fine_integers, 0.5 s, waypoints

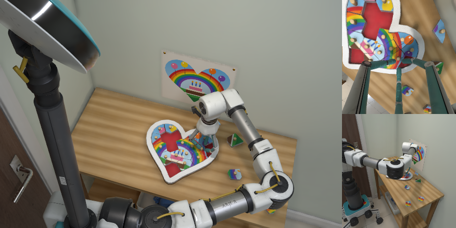R 523 -308 59, 0 0 -100, 32 -95 0, 22, tips 0 -17 199, 15 9 199, -15 9 199. Base. Camera -310 -299 1472, 56 9 -82, 19 -98 2
52277,-30835,5950,-30979,-5091,-66,2179,0,-1724,19925,1477,853,19927,-1526,874,19947,0,0,0

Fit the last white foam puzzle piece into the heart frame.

44875,-44751,5428,-30924,-5288,-3,2146,0,-1780,19934,1400,883,19879,-1541,870,19942,-7,-2,-1
